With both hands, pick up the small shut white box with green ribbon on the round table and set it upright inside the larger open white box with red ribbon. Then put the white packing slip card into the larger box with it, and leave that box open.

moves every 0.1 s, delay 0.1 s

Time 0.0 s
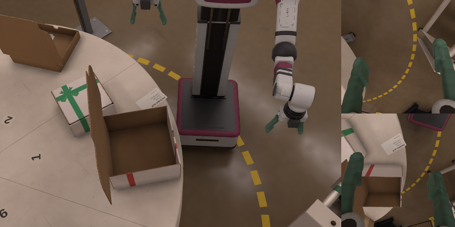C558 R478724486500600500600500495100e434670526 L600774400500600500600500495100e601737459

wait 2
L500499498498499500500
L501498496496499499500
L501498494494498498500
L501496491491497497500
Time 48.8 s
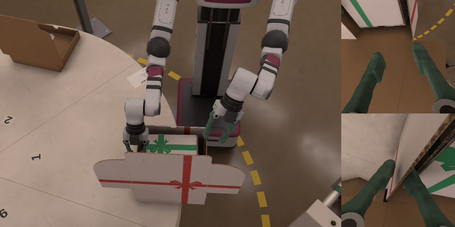C558 R467795380498587450600500495012e487737465 L534751380467584458594534495044e586716452

hold
hold
hold
hold
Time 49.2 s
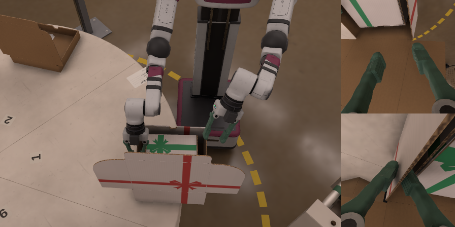C558 R467795380498587450600500495002e487737465 L534751380467585458594534495044e586716452

hold
hold
hold
R495499506500506501500 L515500502
R490499512500511501500 L529500503
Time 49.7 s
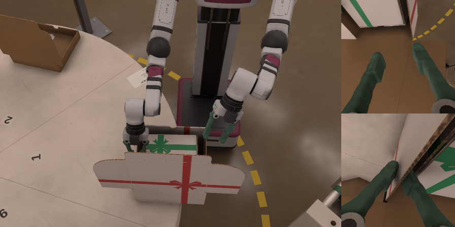C558 R467795380498587450600500495002e487737465 L534751380467585458594534495044e586716452

R489499516500513500500 L536500503
R490499516500514500500 L535499504
R490500516500514500500 L534500504
R490500516500513500500 L534500503
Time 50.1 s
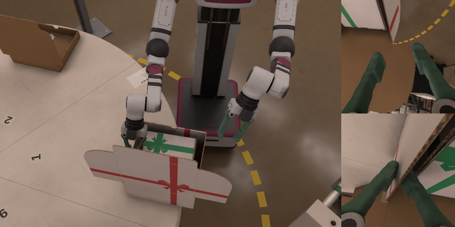C558 R462795386488587452597500476002e486745472 L547751381467584458594534495044e596725453

R491500517500513500500 L534500503
R493499517500513500500 L534500503
R494499517500513500500 L534500503
R495500518500513500500 L531500503
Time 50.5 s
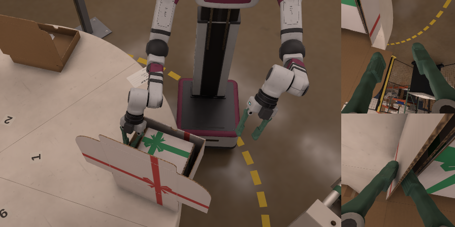C558 R458795393479587455590500457002e485750477 L562751383467584458594534495044e606730454

R496500519500513500500 L519500502
R496500518500513500500
R496500518500514500500 L500499500
R497500519500514500500
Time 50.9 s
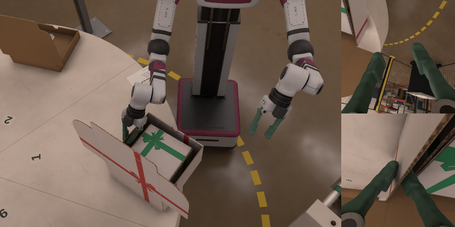C558 R456795401470587460580500440002e486755482 L571751384466584458594535495044e613731455

R499499519500513500500
R501500519500513500500 L501500501
R502500518500513500500
R502499518501513501500
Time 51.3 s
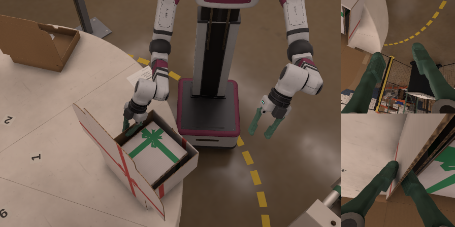C558 R455795410463587467566499424002e488758486 L571751384467585458594534495044e613731455

R503499518501513501500
R503500519500514500500
R505500519500514500500
R506499518500513500500
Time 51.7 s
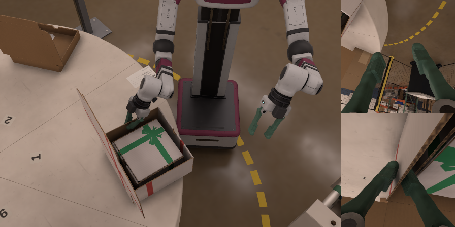C558 R456795418456587476549500413002e491761489 L571751384467585458594534495044e613731455

R507500517500513500500
R507500517500513500500
R508499516500513500500
R507500513500511500500
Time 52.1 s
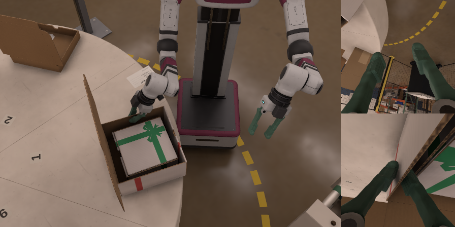C558 R459795426452586485530500405002e495762492 L571751384467585458594534495044e613731455

R504500508501507500500
hold
hold
hold
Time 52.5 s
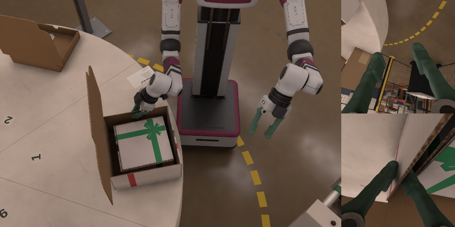C558 R461795429451586491519500402002e497763492 L571751384467584458594534495044e613731455

R500499500500500500512
hold
hold
hold
hold
